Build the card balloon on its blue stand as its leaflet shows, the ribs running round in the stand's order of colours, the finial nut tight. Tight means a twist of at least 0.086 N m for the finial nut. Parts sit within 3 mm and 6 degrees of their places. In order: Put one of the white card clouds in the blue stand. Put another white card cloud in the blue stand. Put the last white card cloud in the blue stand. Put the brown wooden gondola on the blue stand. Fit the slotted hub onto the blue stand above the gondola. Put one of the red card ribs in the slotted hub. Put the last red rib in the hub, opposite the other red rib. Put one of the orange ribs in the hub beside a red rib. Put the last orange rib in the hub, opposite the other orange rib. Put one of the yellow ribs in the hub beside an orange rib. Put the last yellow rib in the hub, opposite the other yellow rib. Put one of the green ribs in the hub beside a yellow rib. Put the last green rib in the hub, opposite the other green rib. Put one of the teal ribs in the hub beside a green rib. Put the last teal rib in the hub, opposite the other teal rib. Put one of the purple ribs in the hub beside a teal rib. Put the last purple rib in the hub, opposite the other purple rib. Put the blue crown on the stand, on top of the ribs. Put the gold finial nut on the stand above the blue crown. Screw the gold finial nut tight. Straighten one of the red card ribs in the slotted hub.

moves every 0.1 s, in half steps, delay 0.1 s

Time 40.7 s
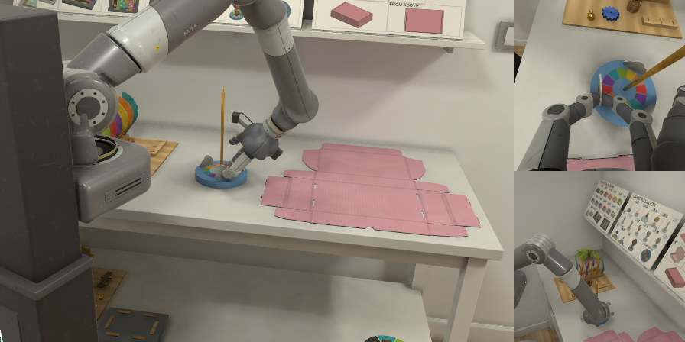C524 R489657593438576518518492598000t500490674i530626656m500511676r470626656e492526536

R501500502497500495500
R500500500495500489500
R496498500497498481500
R493496500498500475500
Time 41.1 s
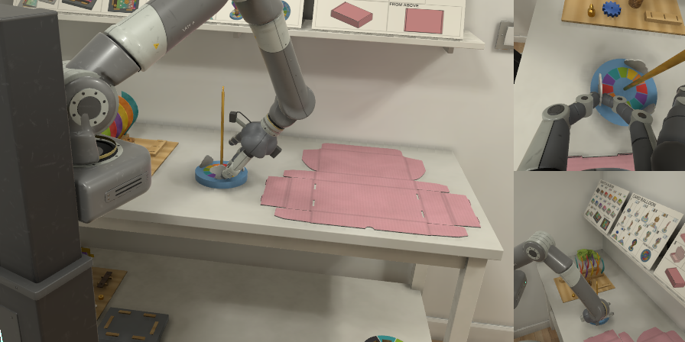C524 R489657593442580516517493598000t500490674i530626656m500511676r470626656e490524537

R491498501497500473500
R491500501496500479500
R496500500497500488500
hold
